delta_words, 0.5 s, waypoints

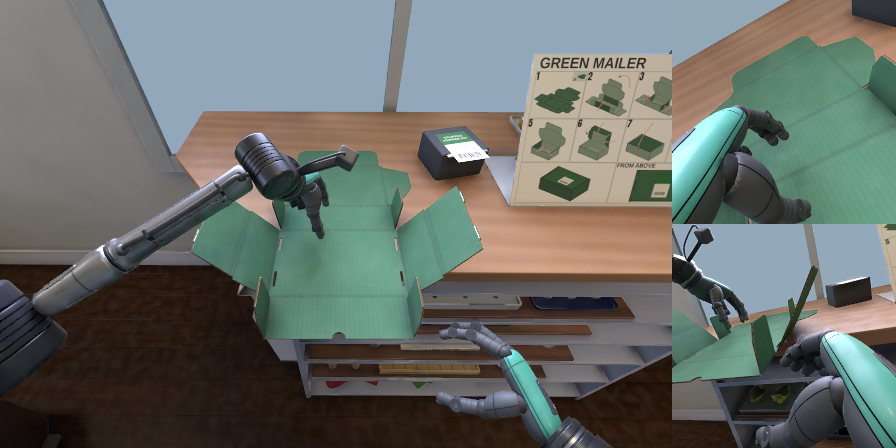R 165 475 165, -80 47 36, 18 -39 90, 72, tips 15 3 125, 21 88 125, 4 91 125, -12 94 122, -27 96 106. L -30 424 423, 23 97 -3, 0 -4 -100, 71, tips 15 -6 125, 23 -91 126, 6 -93 125, -10 -40 66, -21 -39 60. Base. Head 0 42. Camera 475, 0 73 69, 100 0 0

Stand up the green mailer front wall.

R left 37 up 3 near 19 tipaway 23 cw 1 tipright 10 close 38t500520500i500482500m500480500r500478500l500478503 L left 2 down 2 away 10 tipnear 3 close 16t500492500i500509500m500512500r500500500l500500500 B500500500 E500499
